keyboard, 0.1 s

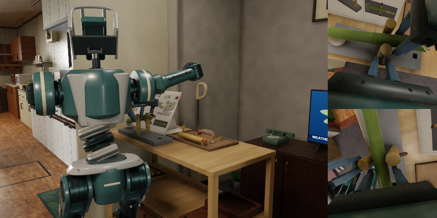R -113 302 1639, -20 98 -8, 81 21 55, 52. L -184 306 1626, 44 85 28, 60 -5 -80, 20. Base. Camera 433, 0 15 99, 100 1 0

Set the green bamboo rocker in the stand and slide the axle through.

R> d1 r4 w1 L> x20
